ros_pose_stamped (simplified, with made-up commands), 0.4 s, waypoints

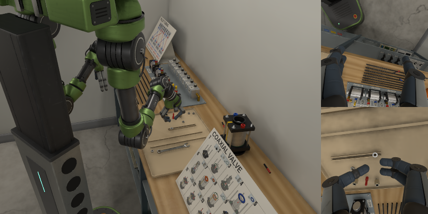R 507 -123 924, -1 0 -100, -80 60 1, 21, tips 0 -19 129, 12 19 131, -12 18 130. L 414 321 1040, 0 0 -100, 42 91 0, 126, tips 0 75 145, 12 -74 147, -12 -74 147. Base. Camera -461 -785 1780, 66 51 -55, 61 -79 1
right_pose: {position: {x: 0.5070, y: -0.1230, z: 0.9244}, orientation: {x: 0.447, y: -0.894, z: -0.001, w: 0.003}}
right_gripper: {position: 0.0207}
right_thumb: {thumb_x: 0.0000, thumb_y: -0.0193, thumb_z: 0.1294}
right_index: {index_x: 0.0115, index_y: 0.0189, index_z: 0.1311}
right_middle: {middle_x: -0.0115, middle_y: 0.0180, middle_z: 0.1301}
left_pose: {position: {x: 0.4136, y: 0.3206, z: 1.0405}, orientation: {x: 0.216, y: 0.976, z: 0.000, w: 0.001}}
left_gripper: {position: 0.1261}
left_thumb: {thumb_x: 0.0000, thumb_y: 0.0752, thumb_z: 0.1454}
left_index: {index_x: 0.0115, index_y: -0.0741, index_z: 0.1465}
left_middle: {middle_x: -0.0115, middle_y: -0.0741, middle_z: 0.1465}
base: {forward: 0.0000, left: 0.0000, turn_left: 0.000}

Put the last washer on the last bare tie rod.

right_pose: {position: {x: 0.5041, y: -0.1202, z: 0.8709}, orientation: {x: 0.452, y: -0.892, z: 0.000, w: 0.001}}
right_thumb: {thumb_x: 0.0000, thumb_y: -0.0196, thumb_z: 0.1293}
right_index: {index_x: 0.0115, index_y: 0.0190, index_z: 0.1310}
right_middle: {middle_x: -0.0115, middle_y: 0.0174, middle_z: 0.1301}
base: {forward: 0.0000, left: 0.0001, turn_left: 0.000}
